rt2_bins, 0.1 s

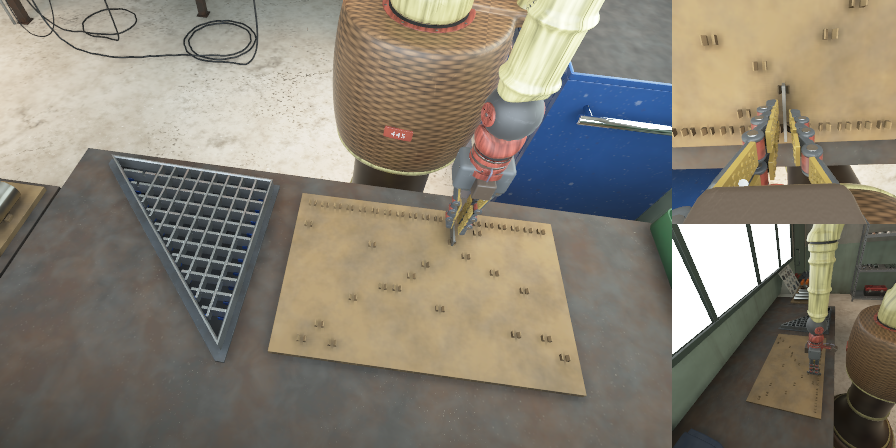R 338 158 53, 0 0 -100, 13 -99 0, 12. Camera 856 15 714, -55 -11 -83, -26 97 4

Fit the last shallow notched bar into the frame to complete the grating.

0 128 128 127 128 128 128 232
